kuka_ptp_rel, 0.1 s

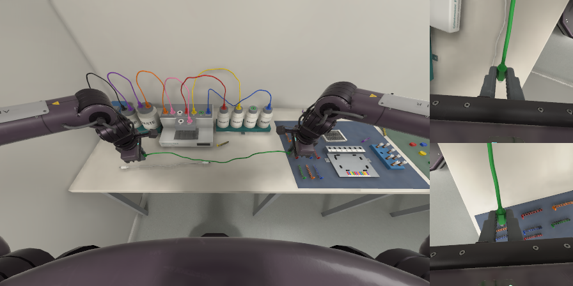R joints 115 62 -123 112 -74 -2 55, 464 -319 177, 13 -8 -99, 98 -12 14, 14. L joints 116 63 -124 119 -72 -7 65, 450 299 176, 19 8 -98, -96 -20 -20, 14. Torso joints 821. Base. Head 0 52. Camera 130 0 673, 61 0 -79, 0 -100 0

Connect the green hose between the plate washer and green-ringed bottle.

R: PTP_REL {A1 0.51, A2 0.91, A3 1.22, A4 -1.87, A5 0.46, A6 2.11, A7 -0.68}
R: GRIP(7.3)
L: PTP_REL {A1 0.37, A2 0.75, A3 1.49, A4 -0.25, A5 1.02, A6 0.78, A7 2.14}
L: GRIP(8.1)
